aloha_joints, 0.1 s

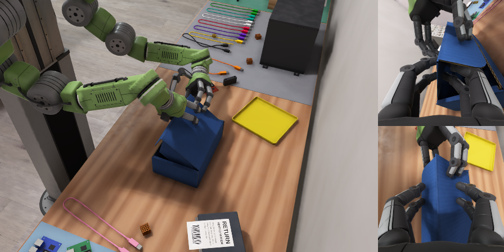R joints -13 -25 82 55 71 -116 54, 489 34 145, 12 58 -81, 98 4 17, 59, tips 18 -38 147, 18 37 147, -18 41 147, -18 -43 147. L joints 20 -27 64 49 118 -105 -24, 512 87 136, 38 -92 -9, -57 -16 -80, 5, tips 18 12 144, 18 -10 144, -18 -11 145, -18 8 145. Torso joints 743. Base. Camera 827 -660 891, -29 63 -72, 90 44 3
[0.345, -0.474, 1.121, 0.854, 2.064, -1.835, -0.426, 0.04, 0.018, 0.012, 0.144, 0.018, -0.010, 0.144, -0.018, -0.011, 0.145, -0.018, 0.008, 0.145, -0.225, -0.431, 1.428, 0.966, 1.243, -2.025, 0.944, 0.47, 0.018, -0.038, 0.147, 0.018, 0.037, 0.147, -0.018, 0.041, 0.147, -0.018, -0.043, 0.147, 0.743, 0.000, 0.000, 0.000]

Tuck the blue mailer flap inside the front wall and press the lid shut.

[0.344, -0.470, 1.118, 0.850, 2.070, -1.839, -0.426, 0.05, 0.018, 0.013, 0.143, 0.018, -0.011, 0.143, -0.018, -0.013, 0.144, -0.018, 0.009, 0.145, -0.223, -0.426, 1.421, 0.962, 1.243, -2.020, 0.939, 0.47, 0.018, -0.038, 0.147, 0.018, 0.038, 0.147, -0.018, 0.033, 0.147, -0.018, -0.029, 0.146, 0.743, 0.000, 0.000, 0.000]
